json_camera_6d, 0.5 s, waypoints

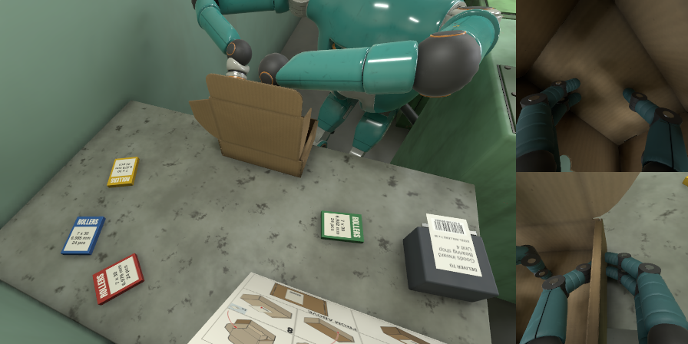R -86 -106 746, -14 98 11, -94 -17 30, 4, tips 0 -10 143, 12 10 144, -12 11 144. L 50 -85 744, 6 57 82, -92 35 -18, 61, tips 0 39 146, 12 -39 147, -12 -39 147. Base. Camera 1378, -5 -58 -81
{"right": {"position": [-0.086, -0.106, 0.746], "rotation": [-0.312, 0.064, -0.948, -0.940, -0.168, 0.297], "gripper": 0.004, "thumb": [0.000, -0.010, 0.143], "index": [0.012, 0.010, 0.144], "middle": [-0.012, 0.011, 0.144]}, "left": {"position": [0.050, -0.085, 0.744], "rotation": [0.385, 0.742, -0.549, -0.921, 0.345, -0.179], "gripper": 0.061, "thumb": [0.000, 0.039, 0.146], "index": [0.012, -0.039, 0.147], "middle": [-0.012, -0.039, 0.147]}, "base": [0.000, 0.000, 0.000]}

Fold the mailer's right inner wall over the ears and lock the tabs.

{"right": {"position": [-0.086, -0.097, 0.759], "rotation": [-0.244, -0.017, -0.970, -0.933, -0.267, 0.240], "gripper": 0.000, "thumb": [0.000, 0.012, 0.130], "index": [0.012, -0.007, 0.136], "middle": [-0.012, -0.008, 0.136]}, "left": {"position": [0.051, -0.077, 0.755], "rotation": [0.387, 0.741, -0.549, -0.921, 0.340, -0.191], "gripper": 0.063, "thumb": [0.000, 0.041, 0.146], "index": [0.012, -0.039, 0.148], "middle": [-0.012, -0.039, 0.148]}, "base": [0.000, 0.000, 0.000]}
